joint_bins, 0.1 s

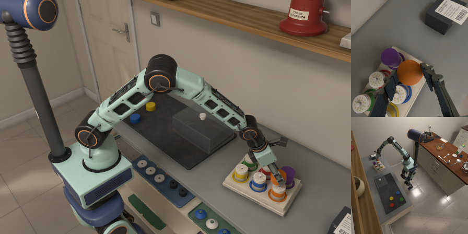R joints 57 43 13 93 -6 17 -9, 507 -476 967, 40 -28 -87, -58 -82 0, 56. Torso joints 412. Base. Camera -310 -869 1865, 52 62 -59, 75 -66 -5

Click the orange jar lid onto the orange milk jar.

128 128 128 128 128 128 128 87 128 128 128 128
